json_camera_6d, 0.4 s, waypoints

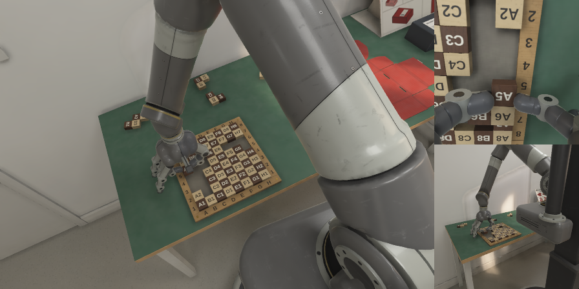R -99 75 847, 9 56 82, -91 38 -16, 21, tips 0 -26 158, 30 95 176, 0 18 161, -30 95 177. Base. Camera 775, -12 -55 -83
{"arm": {"position": [-0.099, 0.075, 0.847], "rotation": [0.408, 0.735, -0.542, -0.908, 0.385, -0.163], "gripper": 0.021, "thumb": [0.000, -0.026, 0.158], "index": [0.030, 0.095, 0.176], "middle": [0.000, 0.018, 0.161], "ring": [-0.030, 0.095, 0.177]}, "base": [0.000, 0.000, 0.000]}

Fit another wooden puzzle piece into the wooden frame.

{"arm": {"position": [-0.098, 0.080, 0.855], "rotation": [0.408, 0.735, -0.541, -0.909, 0.385, -0.162], "gripper": 0.007, "thumb": [0.000, -0.019, 0.155], "index": [0.030, 0.095, 0.176], "middle": [0.000, 0.007, 0.155], "ring": [-0.030, 0.094, 0.177]}, "base": [0.000, 0.000, 0.000]}
